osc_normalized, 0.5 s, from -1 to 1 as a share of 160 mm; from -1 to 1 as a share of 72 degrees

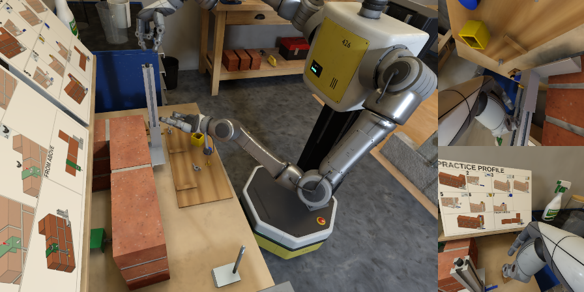R 709 -171 381, 18 40 -90, 83 -55 -8, 10, tips 15 31 134, 17 68 135, 7 47 80, -11 44 71. L 695 -69 164, 93 -28 25, 6 76 64, 9, tips 16 -32 134, 16 -69 136, 7 -47 79, -11 -43 71. Base. Camera 774 637 732, -28 -66 -70, -95 31 9

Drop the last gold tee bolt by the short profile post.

[0.000, 0.000, 0.000, 0.000, 0.000, 0.000, 0.80, 0.000, -0.021, 0.009, 0.000, 0.041, 0.006, 0.000, 0.000, 0.000, -0.001, 0.000, 0.009, -0.051, 0.001, 0.012, 0.000, 0.000, 0.000, 0.82, 0.000, 0.000, 0.000, 0.000, 0.000, 0.000, 0.000, 0.000, 0.000, 0.000, 0.000, 0.000, 0.000, 0.000, 0.000]
